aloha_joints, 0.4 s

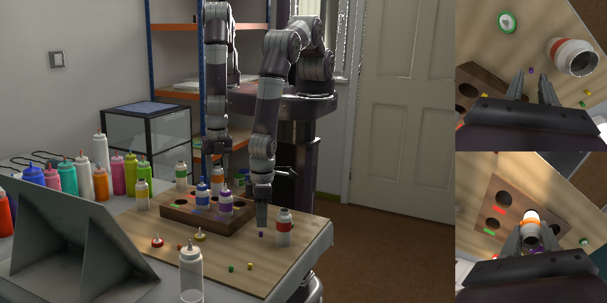R joints -32 44 21 104 -1 11 -13, 364 -3 138, 0 0 -100, -72 69 0, 39. L joints 3 48 42 74 0 16 -60, 439 208 63, -2 0 -100, 84 54 -1, 32. Torso joints 809. Base. Camera 1358 728 597, -78 -54 -30, -57 82 -1
[0.049, 0.845, 0.739, 1.299, 0.003, 0.272, -1.047, 0.34, -0.553, 0.770, 0.362, 1.819, -0.018, 0.191, -0.235, 0.42, 0.809, 0.000, 0.000, 0.000]

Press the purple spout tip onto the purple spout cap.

[0.045, 0.859, 0.742, 1.289, -0.003, 0.259, -1.041, 0.34, -0.553, 0.770, 0.363, 1.820, -0.016, 0.190, -0.237, 0.31, 0.809, 0.000, 0.000, 0.000]
